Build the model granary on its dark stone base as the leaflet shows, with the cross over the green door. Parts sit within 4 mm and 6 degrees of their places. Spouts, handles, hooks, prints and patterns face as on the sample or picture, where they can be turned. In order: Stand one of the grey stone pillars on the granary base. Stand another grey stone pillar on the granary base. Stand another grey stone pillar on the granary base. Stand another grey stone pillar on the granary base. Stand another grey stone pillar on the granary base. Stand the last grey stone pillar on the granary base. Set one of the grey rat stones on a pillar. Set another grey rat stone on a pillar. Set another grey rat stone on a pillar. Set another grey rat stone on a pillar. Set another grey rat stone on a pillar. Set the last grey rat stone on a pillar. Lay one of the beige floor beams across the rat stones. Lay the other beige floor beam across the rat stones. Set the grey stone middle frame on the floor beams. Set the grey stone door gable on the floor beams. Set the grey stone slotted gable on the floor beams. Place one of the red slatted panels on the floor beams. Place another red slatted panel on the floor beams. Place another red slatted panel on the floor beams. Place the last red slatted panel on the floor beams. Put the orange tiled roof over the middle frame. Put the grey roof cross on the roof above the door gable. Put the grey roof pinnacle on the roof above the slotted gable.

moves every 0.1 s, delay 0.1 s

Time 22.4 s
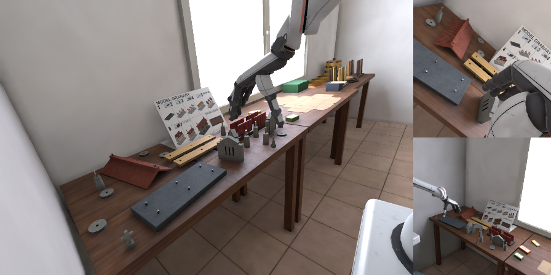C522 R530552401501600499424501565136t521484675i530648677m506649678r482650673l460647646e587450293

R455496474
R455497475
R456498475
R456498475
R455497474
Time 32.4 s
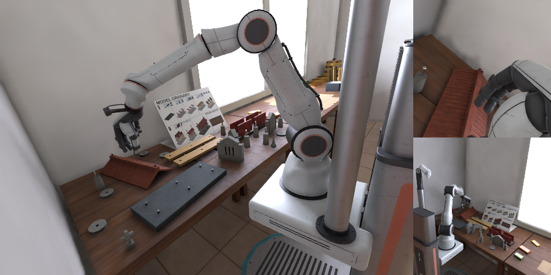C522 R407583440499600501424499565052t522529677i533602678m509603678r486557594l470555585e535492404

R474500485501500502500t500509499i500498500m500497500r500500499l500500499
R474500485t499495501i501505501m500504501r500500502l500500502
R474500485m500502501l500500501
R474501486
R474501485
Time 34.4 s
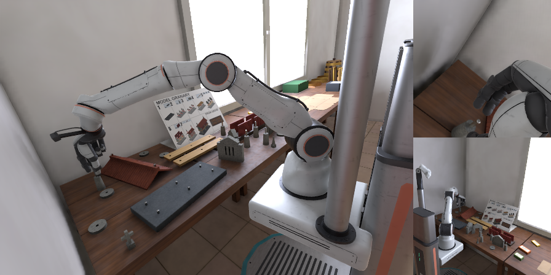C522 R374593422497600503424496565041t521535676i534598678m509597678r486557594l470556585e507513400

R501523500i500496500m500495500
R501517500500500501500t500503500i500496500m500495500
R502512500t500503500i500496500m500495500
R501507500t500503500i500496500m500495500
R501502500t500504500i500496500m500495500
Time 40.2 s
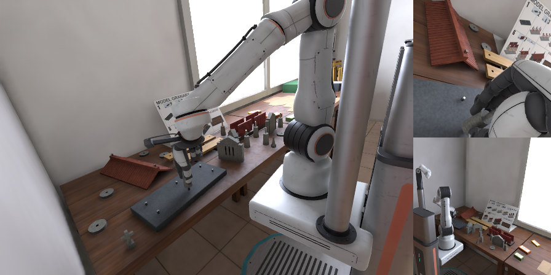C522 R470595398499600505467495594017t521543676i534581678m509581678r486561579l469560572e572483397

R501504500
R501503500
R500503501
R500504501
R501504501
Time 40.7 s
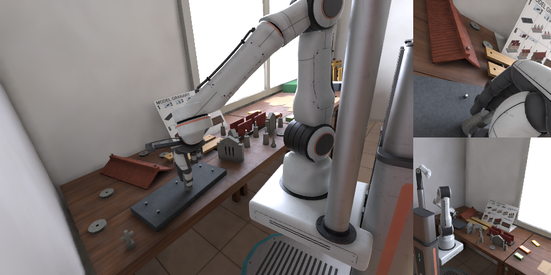C522 R471598398499600505467495594017t521543676i534581678m509581678r486561579l469560572e571483396

R501504500
R501503500
hold
R501499501
hold
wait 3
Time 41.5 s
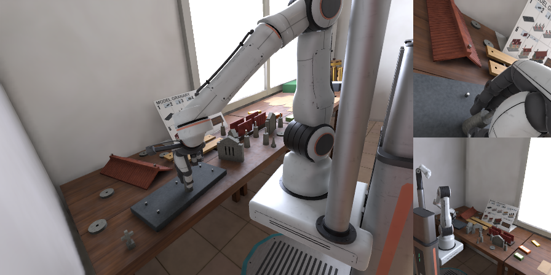C522 R471600398499600505467495594017t521543676i534581678m509581678r486561579l469560572e570483396

hold
R501500501t501515496i498493498m500493497
R501501501t500502500i500499500m500499500
Rt500499500i500501500m500501500
Rt500499500i500501500m500501500
Rt500498500i500502500m500502500
R501499500t500498500i500502500m500503500
R501489500t500494500i500511500m500511500r500498503l501498503
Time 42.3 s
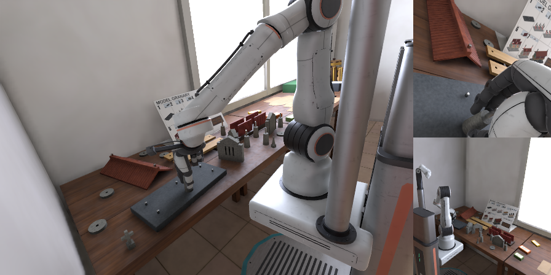C522 R471600398499600505467495594023t521540677i535584678m509584678r486561579l469560572e570483396

R500477501t500489500i499517500m500516500r500498505l500498504
R500464501t500490500i499516500m500515500r500496506l501497508
R501457503t500495500r500498508l500499505
R505460514500501500500t500501500i500503500r500500506l500500504
R509469528500502500500r500501505l501500502
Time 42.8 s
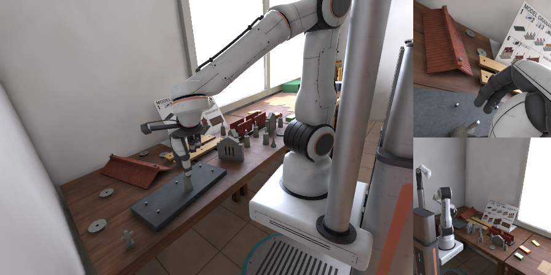C522 R471584399498600505467495594052t521529677i534602678m509602678r486557588l469557580e577483399

R512483541500503500500r500500503l501500502
R514496548500505500500r500500503l501500502
R515501550501506500500r500499502l500500502
R516503552501506500500l500499502
R515503551501507500500
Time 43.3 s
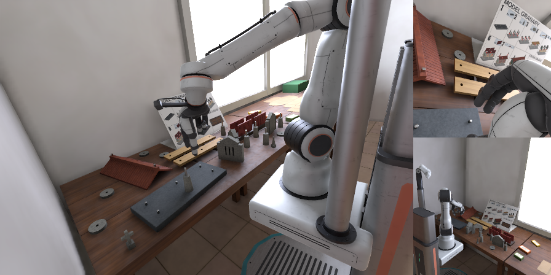C522 R478578422499600503474496597050t521531677i534602678m509602678r486557593l469557583e590485399

R515503552502507500500l501499501
R515503551502506500500
R516503552502507500500
R516503551502507500500
R516503551502507500500
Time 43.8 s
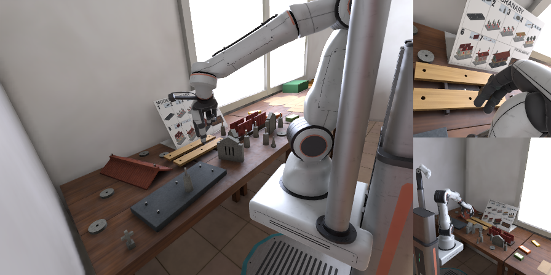C522 R486580450499600503486497599050t521531677i534602678m509602678r486557593l470555584e593485393

R515503551502507500500
R515503552502507500500
R515503551502507500500
R515503552502507500500
R515503551502507500500
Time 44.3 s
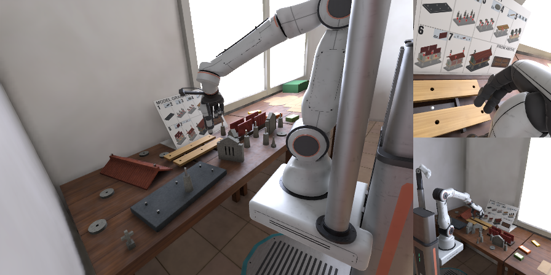C522 R495581478499600502498498600050t521531677i534602678m509602678r486557593l470555584e585484390

R515503551502507500500
R515502551502506499500
R515503550502506499500
R515503551502507500500
R515503551502507500500
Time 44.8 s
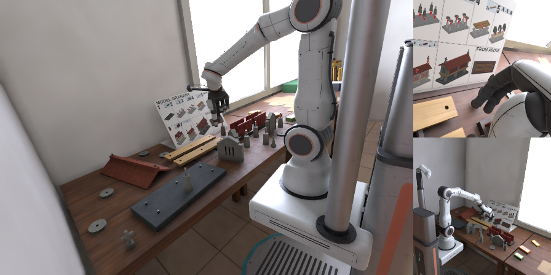C522 R503583505500600502510498599050t521531677i534602678m509602678r486557593l470555584e572483398

R515504550502506500500
R514505548502505500500
R512510538
R508513526
R504509513502501500500
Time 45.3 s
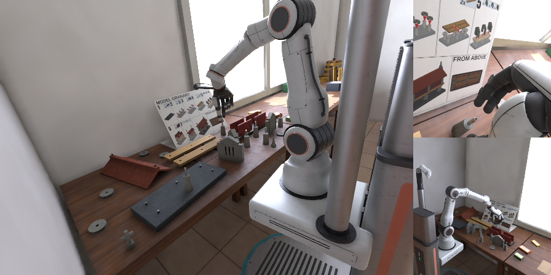C522 R510586529500600502518498598050t521531677i534602678m509602678r486557593l470555584e563485413

hold
hold
hold
hold
hold
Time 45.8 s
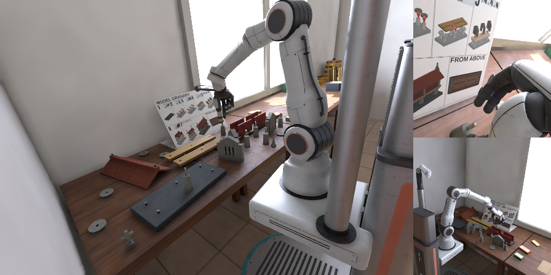C522 R510588531500600504519496598050t521531677i534602678m509602678r486557593l470555584e561486415

hold
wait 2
R501508499t500505500i500494500m500495500
R501517499
R501524499t500505500i500494500m500495500
R501526499t500504500i500494500m500495500
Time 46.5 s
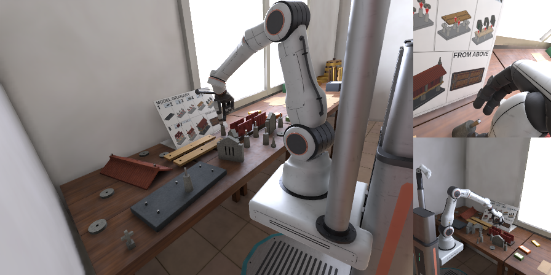C522 R511593531500600504519496598041t521535677i534597678m509598678r486557593l470555584e561486416

R501525499t500504500i500494500m500495500
R500521499t500504500i500494500m500495500
R500517499t500505500i500494500m500495500
R500512499t500505500i500494500m500495500
R501505500t500505500i500494500m500495500
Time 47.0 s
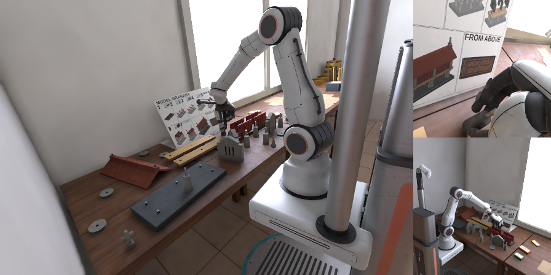C522 R511605531500600504519496598026t521542677i534588678m509590678r486557593l470555584e558488421

R501500500t500505500i500494500m500495500
Rt500499500i499499500m500495500
Rt500505499i499496499m500498499
Rt501515496i498492497m500495497r500501497l500501497
Rt502525493i498488496m500492496r500500496l501500496
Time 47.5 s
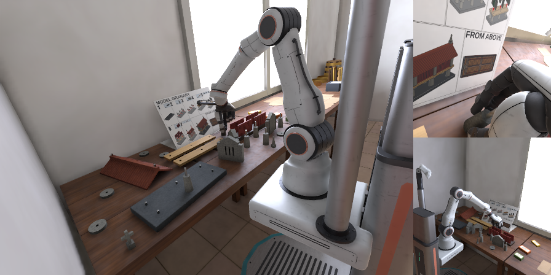C522 R511606531500600504519496598020t521543677i534584679m509586678r486557593l470555584e557488422

Rt502523493i498489496m500491496r500500496l501501496
Rt503523493i498488496m499490496r500500496l501501496
Ri498487496m499489496r499500496
Rt503523493r499501496l500501497
R500497499t503524492r500501496l500501497
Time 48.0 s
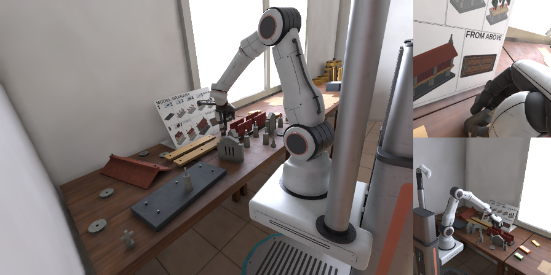C522 R511606531500600504519496598017t521545677i534583678m508585678r486557587l470557578e557488422

R500490499
R500480498r500501496l500501497
R495469492t503525492i497487495m500489495l500501497
R489464482m500488495r499501497
R481474469r499502498
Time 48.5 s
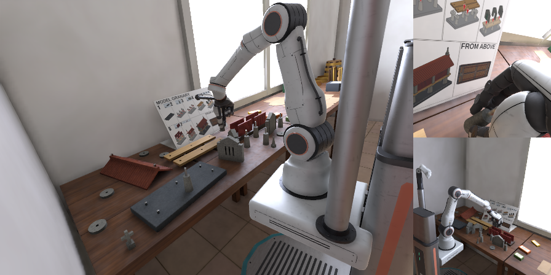C522 R509596529500600504519496598017t521546677i535583678m509585678r486558581l469559573e559486418

R475489458t503526491
R474498453
R476499452
R478499450
R481500450
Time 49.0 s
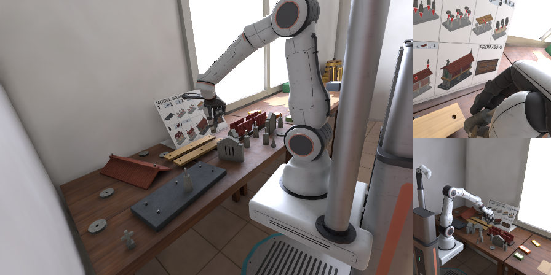C522 R496591506500600506519494598017t521546677i535583678m509585678r486560580l469559573e563484407

R484500448
R486500447
R489499447
R492499446
R496500446
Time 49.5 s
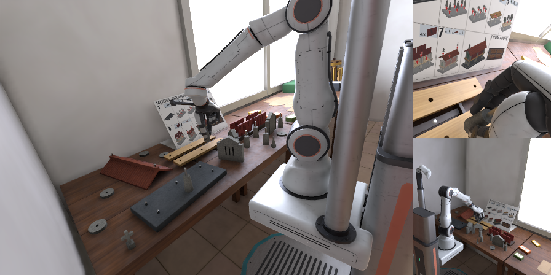C522 R487590477500600506519494598017t521546677i535583678m509585678r486560580l469559573e569483399

R498500447
R501500445
R504500446
R508499447
R510500447
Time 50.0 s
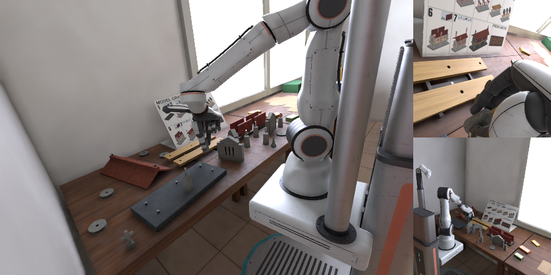C522 R487590448500600506519494598017t521546677i535583678m509585678r486560580l469559573e577483396

R511501449
R512503453
R510509467
R507515481
R503511492
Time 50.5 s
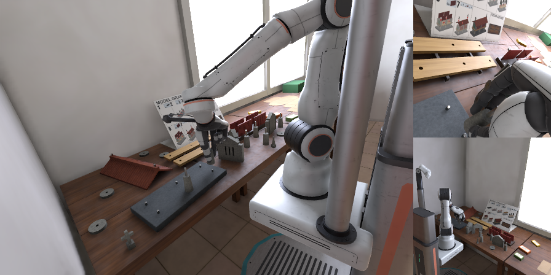C522 R492593424500600506519494598017t521546677i535583678m509585678r486560580l469559573e583484398

hold
hold
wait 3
R501500501
hold
hold
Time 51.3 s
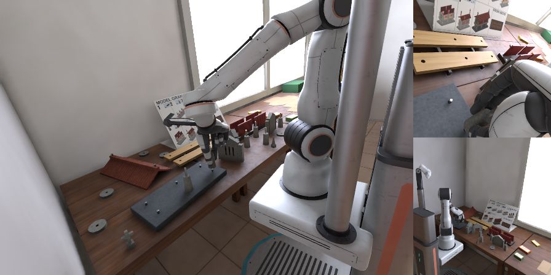C522 R493595423500600505519495598017t521546677i535583678m509585678r486560580l469559573e582483398

hold
R500501500
R500503499
R500504499501500499500
R500504500
R500504500
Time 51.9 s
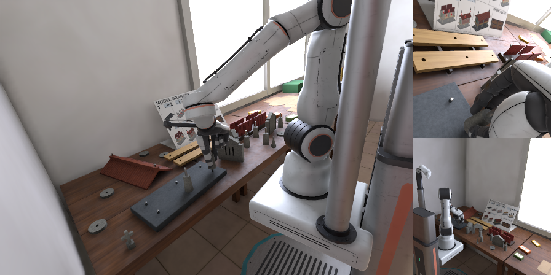C522 R493596423501600505519495598017t521546677i535583678m509585678r486560580l469559573e580483398

R500505500t504525491i497486495m499488494r500502499
R500505501
R501504501
R501504500
R500504500
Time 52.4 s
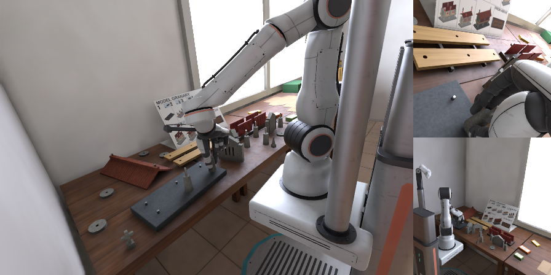C522 R492599423501600506519494598017t522546676i535583678m509585677r486561579l469559573e578483398

R500504500
hold
hold
R501500501
hold
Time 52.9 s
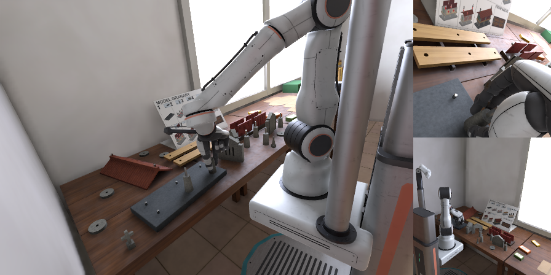C522 R492600423501600506519494598017t522546676i535583678m509585677r486561579l469559573e577483398

Rt502518495i497490497m500492497
R500501500t501505499i499497499m500498499
Rt500499500i500501500m500501500
Rt500499500i500501500m500501500
Rt500498500i500502500m500502500
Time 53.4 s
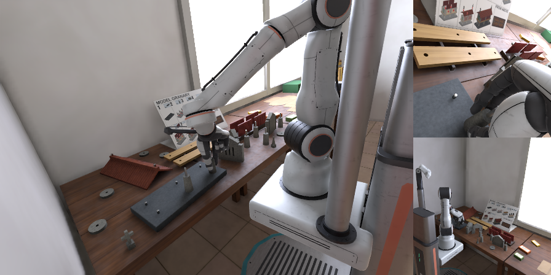C522 R492600423501600506519494598019t522544677i535584679m509586678r486561579l469559573e577483398

Rt500498500i500502500m500502500
R501498500t500494500i500508500m500506500r500499502l500499502
R501488501t500490500i499514500m500511500r500498506
R500475501t500488500i499515499m500513500r500495507l501497507
R501462501500501500500t500493500i499509499r500498508l501499505
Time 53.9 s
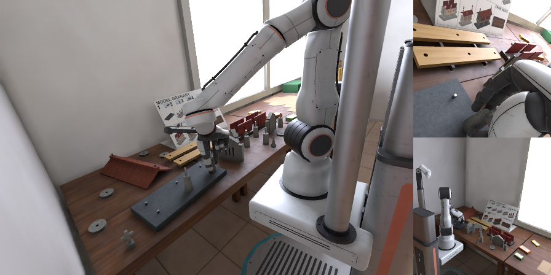C522 R492599423501600506519494598034t522538677i535593679m509593678r486560582l469558574e578483398

R504454503500504500500l501499503
R510454509500509500500r500501505l500500502
R517460516500514499500r500500503l500500502
R525473524500518499500r500500503l500500502
R531487529500519499500r500499502l501500502
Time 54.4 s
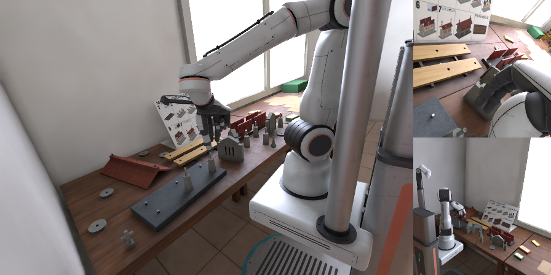C522 R496576426501600505531495595050t521530677i534602678m509602678r486558591l469556580e589485399

R535498531500519499500l501500502
R536504531501519499500l501500502
R536507532501519499500l500500502
R535507532501520499500l500499502
R535507531502520499500
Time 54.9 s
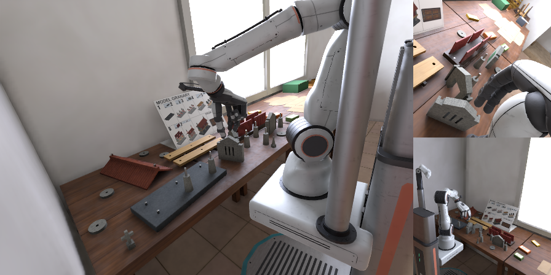C522 R515574442502600503562496578050t522530677i534602678m509602678r486557593l470556583e595486393

R536508532502519498500
R536508532501519498500
R536508532501519499500
R535507531501519499500
R536508531501519498500
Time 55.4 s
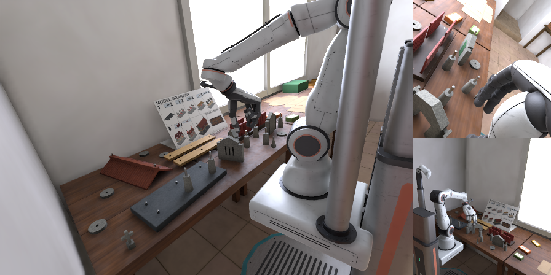C522 R534578459503600501586497552050t522530677i534602678m509602678r486557593l469555585e592486386

R536507531502519498500
R536508532502519498500
R537509533501519499500
R535510531501517499500
R528513524501511498500
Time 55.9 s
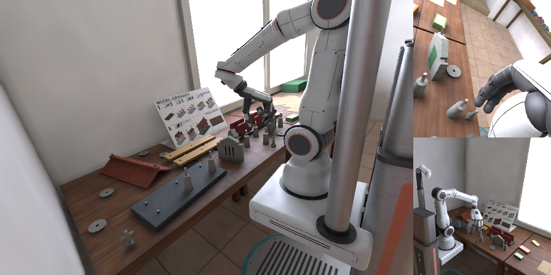C522 R553582475503600500598497518050t522530677i534602678m509602678r486557593l469555585e580484389

R519515516502505498500
R510510508
hold
hold
R500502500t500501500m500499500
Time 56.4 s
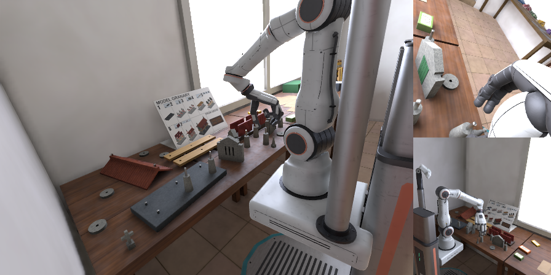C522 R562588483504600500600496508050t522530677i534602678m509602678r486557593l469555585e575483394

R500509500t500506500i500496500m500495500
R500516500
R500523500t500505500i500496500m500495500
R500526500t500504500i500496500m500495500
R501525499t500504500i500496500m500495500
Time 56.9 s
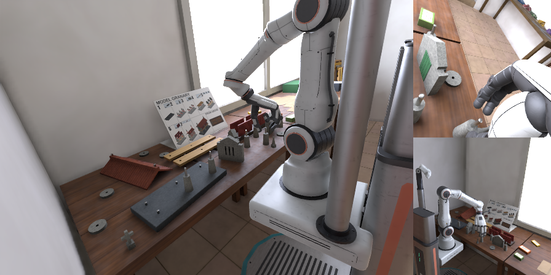C522 R562594483505600501600495508040t522536677i534598678m509597678r486557593l469555585e573483397

R501521500t500504500i500496500m500495500
R500516500t499505500i500496500m500495500
R500511500t499505500i500496500m500495500
R500506499t500504500i500496500m500495500
Rt500499500i500496500m500495500
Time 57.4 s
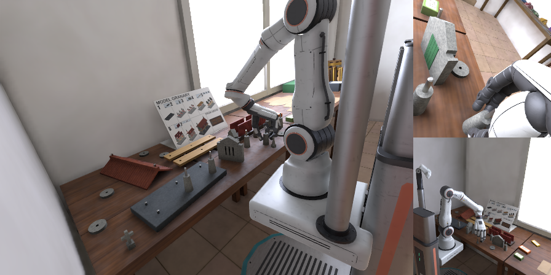C522 R562605483505600501600495508026t521542677i534592678m509589678r486557593l469555585e570483402

Ri500496500m500495500
Ri500496501m500501500
Ri500496500
Ri500495500
Ri500494500
